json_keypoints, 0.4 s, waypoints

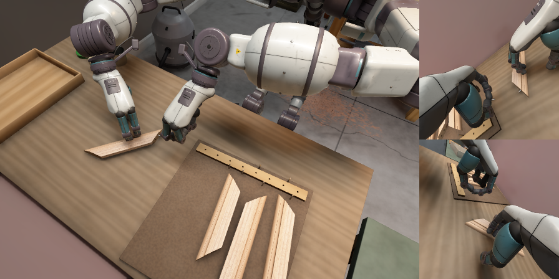R 817 -269 33, 1 5 -100, 61 79 4, 52, tips 21 22 153, 30 94 155, 6 94 154. L 788 -95 68, 4 5 -100, -100 5 -3, 0, tips 23 -50 133, 33 -65 135, 9 -56 79. Base. Camera 1097 162 640, -49 -28 -83, -53 85 3
{"right": {"points": [816.5, -274.5, 152.9, 795.2, -297.1, 31.4, 839.6, -240.2, 34.6], "thumb": [21.4, 21.5, 152.8], "index": [30.0, 94.2, 154.5], "middle": [5.6, 94.1, 154.4]}, "left": {"points": [783.2, -100.9, 187.5, 777.7, -94.2, 67.4, 797.7, -95.2, 68.1], "thumb": [23.5, -49.6, 133.1], "index": [32.6, -64.6, 134.9], "middle": [9.0, -56.1, 79.1]}, "base": [0.0, 0.0, 0.000]}

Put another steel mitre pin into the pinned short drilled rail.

{"right": {"points": [821.0, -268.0, 122.3, 793.6, -299.9, 3.5, 840.3, -239.1, 1.2], "thumb": [21.5, 21.8, 153.0], "index": [30.1, 103.1, 156.5], "middle": [5.5, 94.1, 154.5]}, "left": {"points": [816.7, -114.0, 142.7, 796.9, -142.2, 27.4, 816.5, -139.0, 24.9], "thumb": [27.2, -59.8, 127.8], "index": [30.1, -55.3, 129.2], "middle": [9.0, -55.1, 80.1]}}
